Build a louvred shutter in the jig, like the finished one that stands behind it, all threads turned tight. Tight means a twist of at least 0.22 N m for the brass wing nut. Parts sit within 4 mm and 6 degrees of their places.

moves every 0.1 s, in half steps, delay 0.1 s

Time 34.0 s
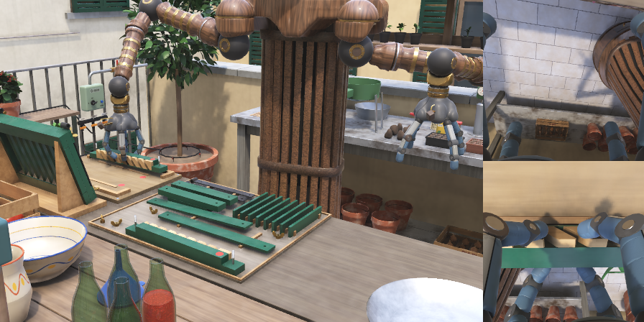C518 R378665777502600498484502599062t500460678i539498678m498541678r458502678e402521849 L647620645500600500405500469196t500610679i610500679m500390679r390500679e713568723

R500504502503500504500
R502506502e492498485
R503504504503500504500
R503500506
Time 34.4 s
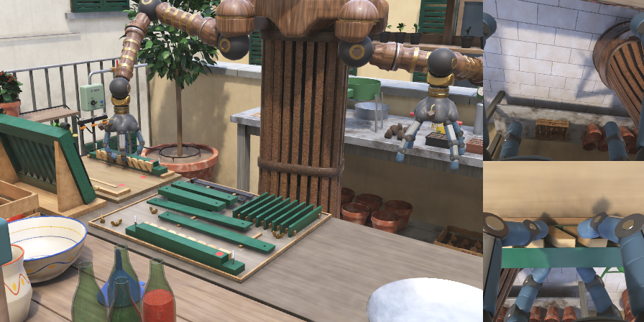C518 R379666777500600499484501599062t500460678i539498678m498541678r458502678e401521847 L648620645500600500405500469196t500610679i610500679m500390679r390500679e713568723

R503498508
R503498508
R503502506
R502506502
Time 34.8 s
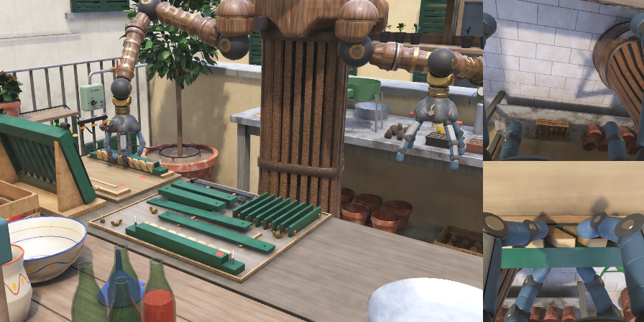C518 R379666778499600500484500599062t500460678i539498678m498541677r458502678e401521847 L647620645500600500405500469196t500610679i610500679m500390679r390500679e713568723

R500508502
R500506502
hold
hold
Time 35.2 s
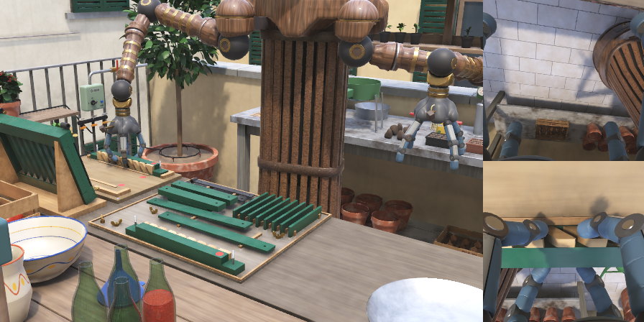C518 R379668778499600500484500599062t500460678i539498678m498541677r458502678e400523847 L647620645500600500405500469196t500610679i610500679m500390679r390500679e713568723

R500500500t499506497i492507497m507492497r510493496
Rt500502499i497503499m502497499r503497499
R500498500t500499500i501500500m500501500r499500500
R500496500t500499500r499500500
Rt500498500i502501500m501502500r498499500
R502494502t500497500i503501500m501502500r498499500
R502494502t500493500i508501500m502506500r494498500
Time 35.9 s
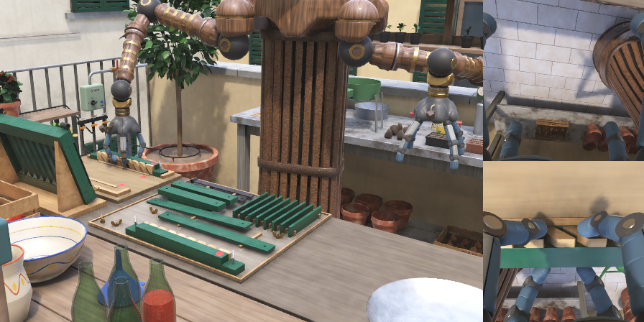C518 R379668778499600500484500599065t500458678i540497678m497543678r456503678e400522847 L647620645500600500405500469196t500610679i610500679m500390679r390500679e713568723

R502490502t500492500i511502500m502509500r492498500
R502478500i508502501m502507501r494498501
R503464495500496500500m501503501r498499501
R516454468500482500500e501462478
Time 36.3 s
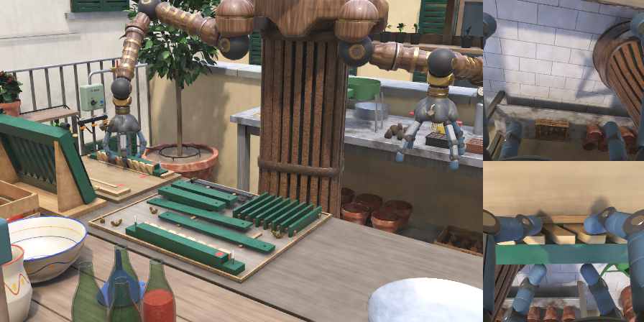C518 R379665778499600500484500599081t500450678i550499678m499551678r449501678e401520847 L647620645500600500405500469196t500610679i610500679m500390679r390500679e713568723

R529450433500466500500e487464453
R541466401500454498500e468484432
R547484387500446498500e457510423
R548494382500442500500e454544432
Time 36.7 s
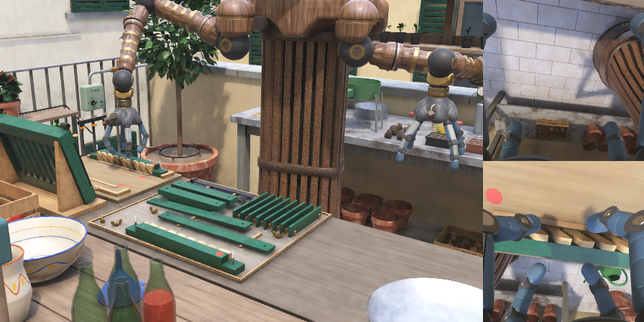C518 R385656764499600500461500592082t500449678i551500679m500551679r449500679e398514838 L648620645500600500405500469196t500610679i610500679m500390679r390500679e713568723

R548494382500442500500e455544425
R551492384500442500500e459528405
R550492382498442500500e465518390
R550494382498442498500e472518383
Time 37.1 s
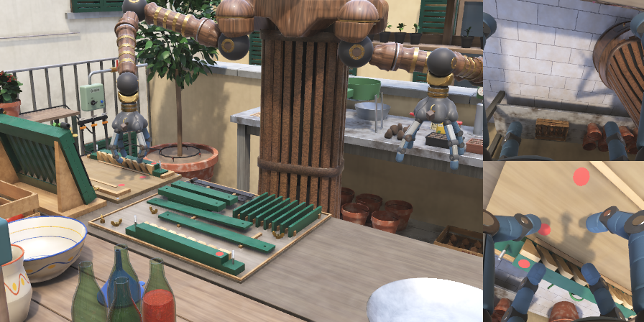C518 R396655737499600500425499566082t500449678i551500679m500551679r449500679e388521819 L647620645501600500405501469196t500610679i610500679m500390679r390500679e713568723

R550492380500444498500
R550492382500444500500
R549494384498442500500e492522384
R548496382498442500500e499524379
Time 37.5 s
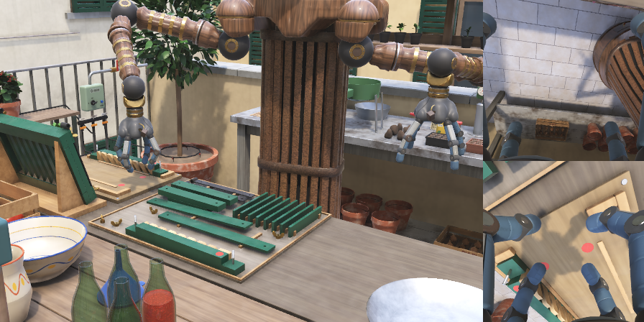C518 R405654713500600501405500532082t500449678i551500679m500551679r449500679e383525793 L648620645500600500405500469196t500610679i610500679m500390679r390500679e713568723

R548496382498442500500e506526382
R550496382498442500500e512526385
R548498382498442500500e519530386
R548500382498442500500e525532388
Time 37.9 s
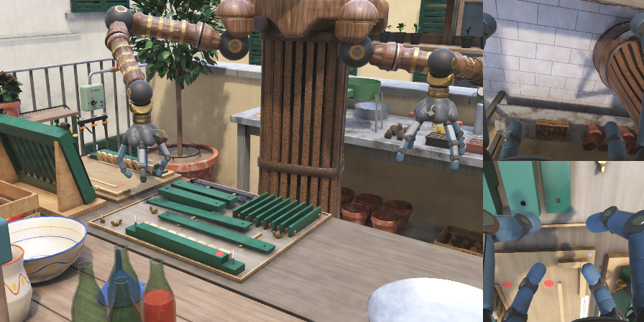C518 R417653683500600500402500481082t500449678i551500679m500551679r449500679e384530767 L648620645500600500405500469196t500610679i610500679m500390679r390500679e713568724

R548500382498440500500e531534391
R549500384498442500500e538536394
R549502384498442500500e544536397
R548502382498442500500e554536394
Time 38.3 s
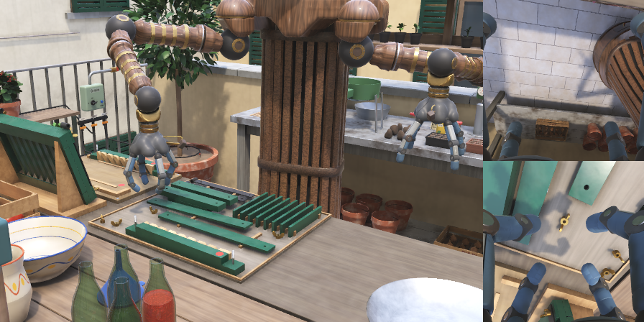C518 R428653656500600501420500440082t500449678i551500679m500551679r449500679e391538743 L648620645500600500405500469196t500610679i610500679m500390679r390500679e713568724

R548502382498442500500e560538397
R546502383498442500500e567538402
R547504385498444500500
R547504385496442503500
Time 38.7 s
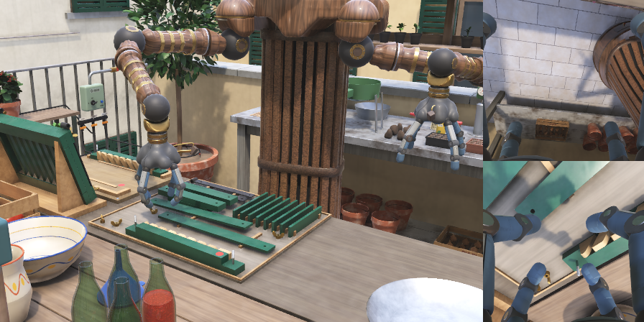C518 R440654629501600501455501411082t500449678i551500679m500551679r449500679e404546720 L648620645500600500405500469196t500610679i610500679m500390679r390500679e713568724

R547504385496442503500
R543504389498446500500e607540411
R539508400498452500500
R527512430496464503500
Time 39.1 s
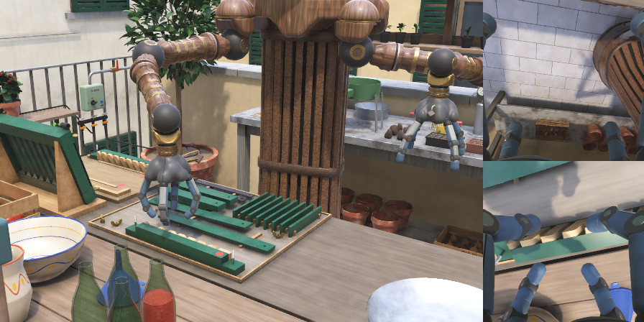C518 R450655603501600502497502400082t500449678i551500679m500551679r449500679e425555700 L648620645500600500405500469196t500610679i610500679m500390679r390500679e713568724

R515518462496480503500
R500510486496492501500
R496502499496498501500
hold
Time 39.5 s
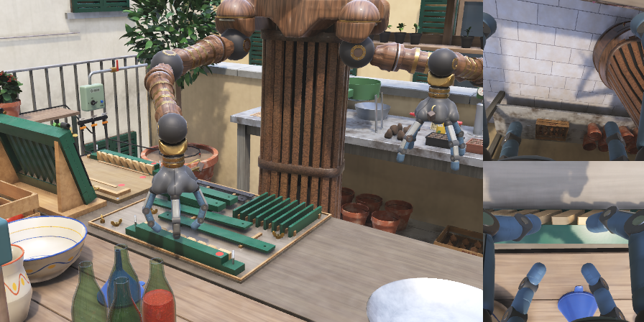C518 R455659592500600502515502401082t500449678i551500679m500551679r450500679e438561692 L648620645500600500405500469196t500610679i610500679m500390679r390500679e713568724

hold
hold
hold
hold
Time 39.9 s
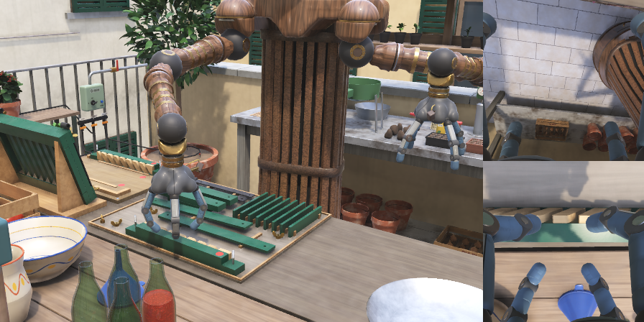C518 R455659592500600500516500401082t500449678i551500679m500551679r450500679e437561692 L648620645500600500405500469196t500610679i610500679m500390679r390500679e713568724

R497496505
hold
R498498502
hold
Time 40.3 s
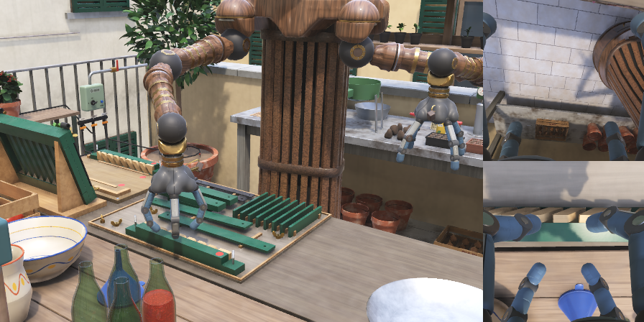C518 R454658592500600500516500401082t500449678i551500679m500551679r450500679e437561692 L648620645500600500405500469196t500610679i610500679m500390679r390500679e713568724

hold
R506510513
R509522523
R504530518
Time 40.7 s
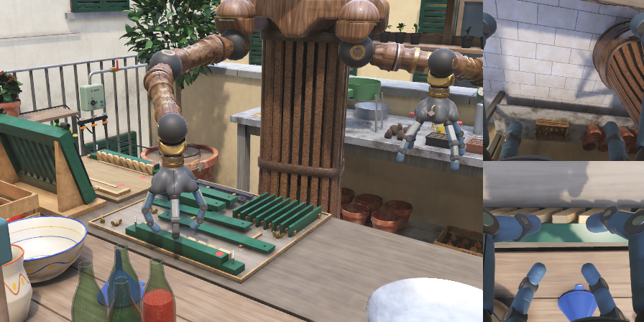C518 R455659593500600500515500401082t500449678i551500679m500551679r450500679e437561693 L648620645500600500405500469196t500610679i610500679m500390679r390500679e713568724

R499532508
R501530504e519518491
R501524504
R498516502
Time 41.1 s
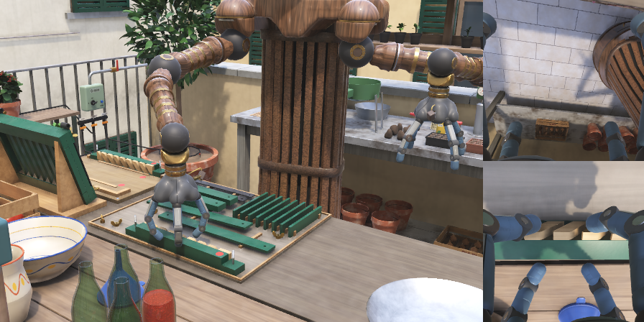C518 R456667595500600500515500401082t500449678i551500679m500551679r450500679e437565693 L648620645500600500405500469196t500610679i610500679m500390679r390500679e713568724

R499510504
R499504504
hold
hold
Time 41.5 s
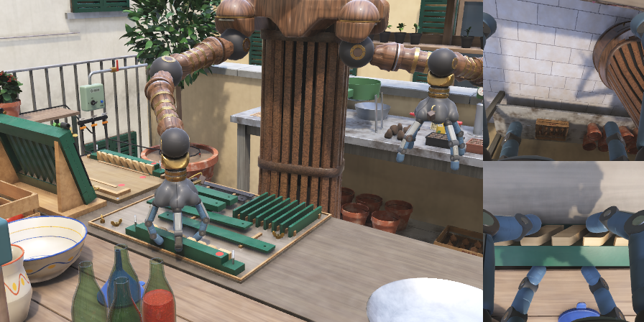C518 R456669595500600500515500401082t500449678i551500679m500551679r450500679e437566693 L648620645500600500405500469196t500610679i610500679m500390679r390500679e713568724

hold
Rt500504500i495500500m500495500r506500499
hold
Ri495500500r506500500
Rt500504500i495500500m500495500r505500500
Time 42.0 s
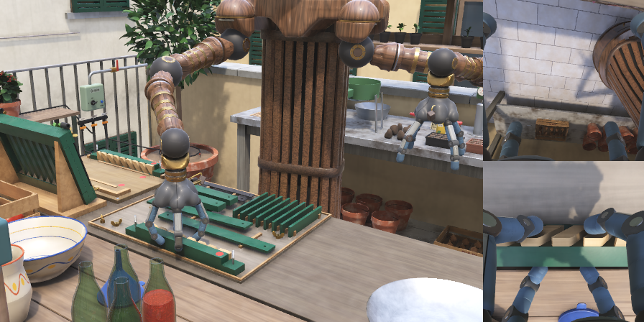C518 R456670595500600500515500401076t500452678i548500679m500548679r453500679e437566693 L648620645500600500405500469196t500610679i610500679m500390679r390500679e713568724

Rt500504500i495500500m500495500r504500500
Ri495500500r505500500
Rt500499500i499500500m500499500r500499500
Rt500503499i494500498m501495498r506499498
Rt500507498i489501496m501489496r511499496
Rt500510497i485501494m501485495r516499494
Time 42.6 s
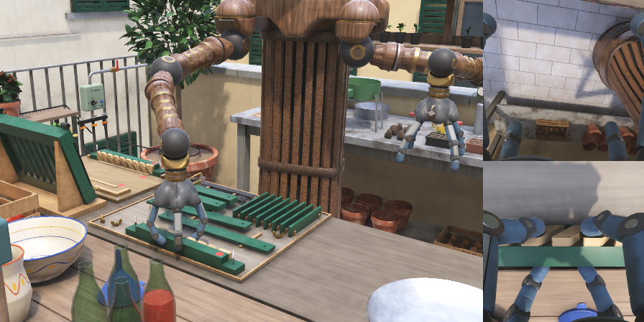C518 R456670595500600500516500401068t500456678i543499679m499543679r458501679e437566693 L648620645500600500405500469196t500610679i610500679m500390679r390500679e713568724

R500486502r514499495
R500468502i488503496m502488496
R495448521t500508497i491505497r512495495
R486434557i493507497m504490496r512494495e433446540
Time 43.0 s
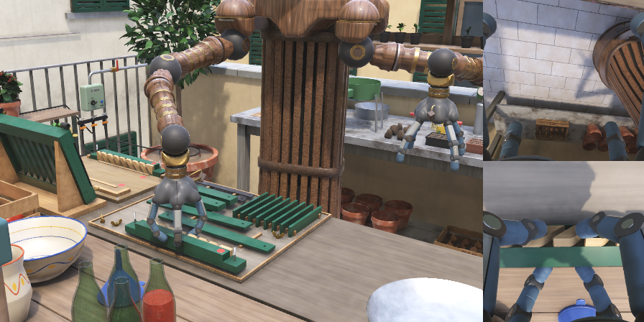C518 R456666595500600500516500401061t500458678i537496677m498540678r461503678e437565693 L648620645500600500405500469196t500610679i610500679m500390679r390500679e713568724

R474442590r512493495e411440557
R469466611500500498500e405454572
R468484621i493508497m504489496r512492495e410466581
R469486627e418470582
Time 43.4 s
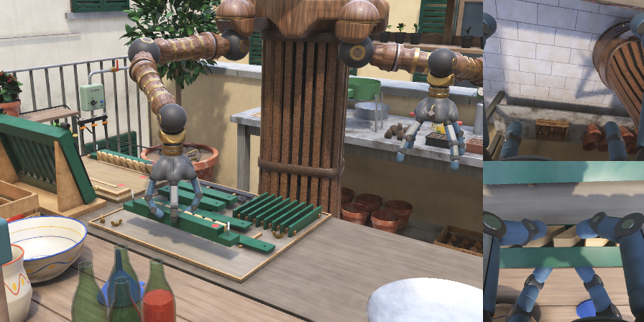C518 R451657615499600499515499401061t500459678i538497677m498540678r461503678e418553706 L648620645500600500405500469196t500610679i610500679m500390679r390500679e713568724

R467484630r512491495e422470592
R466488634e430472592
R462488632i493509497m505489496r512490495e435470600
R458488631e443470601
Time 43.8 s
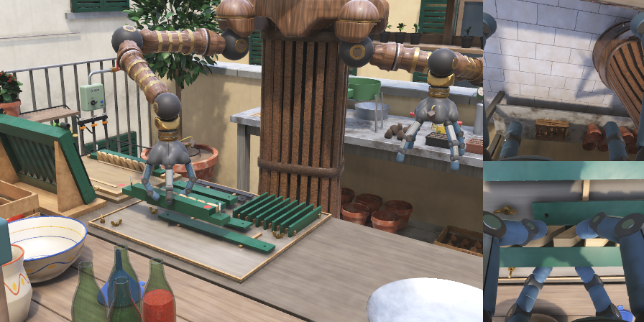C518 R443654643500600499516499401061t500459678i538497677m498540678r461503678e400545727 L648620645500600500405500469196t500610679i610500679m500390679r390500679e713568724

R451488628502500498500e448474606
R443490625i493510497r512489495e453476613
R434492620e461476614
R425494615502498498500e468478620
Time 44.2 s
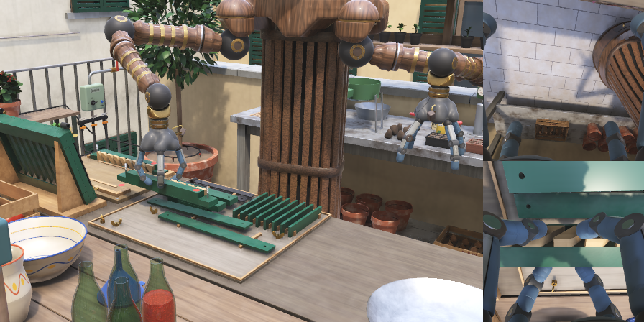C518 R434652667500600498516498401061t500459678i538497677m498540678r461503678e388538751 L648620645500600500405500469196t500610679i610500679m500390679r390500679e713568724

R416494607e476480618
R409496601502500498500m507489496e485482613
R402498592e491488610
R397500585e496494604
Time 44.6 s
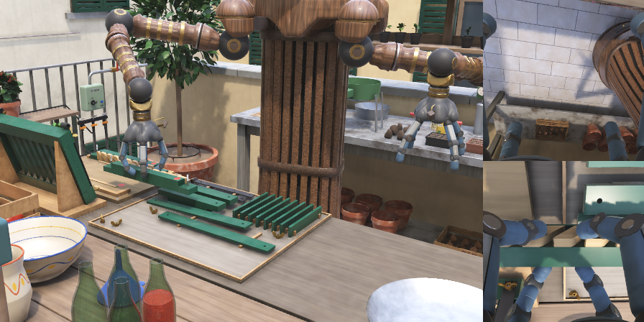C518 R413652694501600499516498401061t500458678i537498677m497540678r461502678e382533779 L648620645500600500405500469196t500610679i610500679m500390679r390500679e713568724

R392500580e502494589
R387500572e505496580
R384502565500500500500e506504570
R383502563e506508560
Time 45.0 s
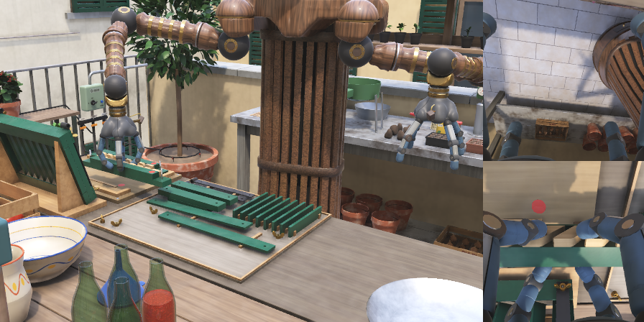C518 R388652710502600499517499401061t500458678i537498677m497540678r461502678e382532801 L647620645500600500405500469196t500610679i610500679m500390679r390500679e713568724

R381502561e507510552
R381502561t499507497i493510498m508489496e506514546
R387504560e503524534
R397512555e501526524
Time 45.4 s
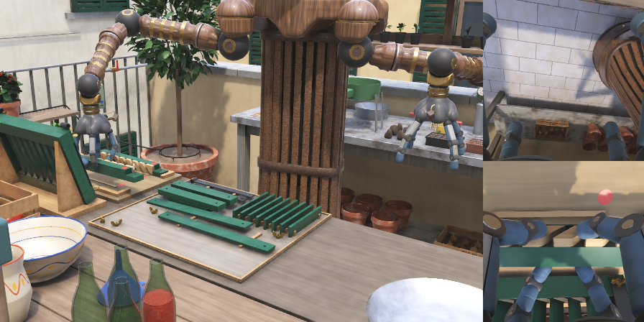C518 R362654724503600499517498401062t500458678i538498677m498540678r461502678e384535813 L647620645500600500405500469196t500610679i610500679m500390679r390500679e713568724

R417522544e500528514
R453528525e499524504
R483524510e497518496
R498512502t499508497i493510497m509489496e497510492
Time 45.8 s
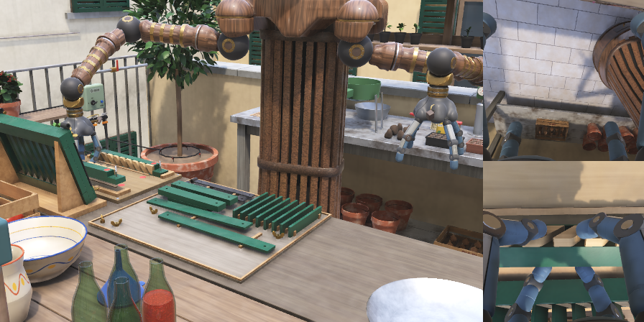C518 R347660732503600499517498401062t500458677i537498678m498540678r461502678e384541817 L647620645500600500405500469196t500610679i610500679m500390679r390500679e713568724

Re500500498
hold
hold
hold
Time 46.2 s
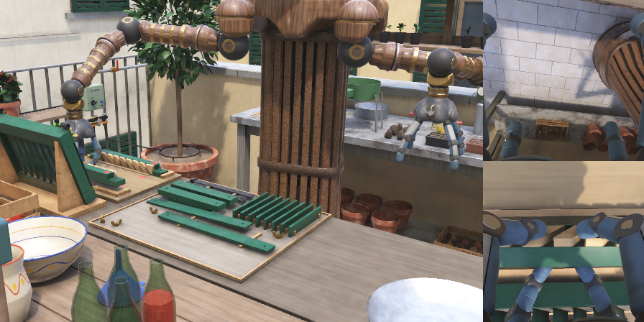C518 R346661732502600499517499401062t500458677i538497678m498540678r461502678e384542817 L647620645500600500405500469196t500610679i610500679m500390679r390500679e713568724

hold
R504496499
hold
hold
Rt499508498m510489496
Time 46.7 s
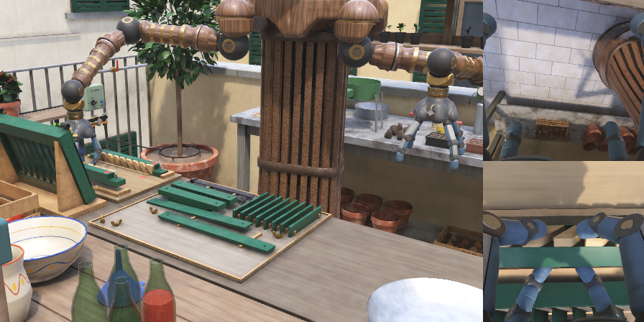C518 R347661732502600499517499401062t500458677i538497678m498540678r461502678e384542817 L647620645500600500405500469196t500610679i610500679m500390679r390500679e713568723

R500496502498500498500
hold
R503498504
R507500505498500498500
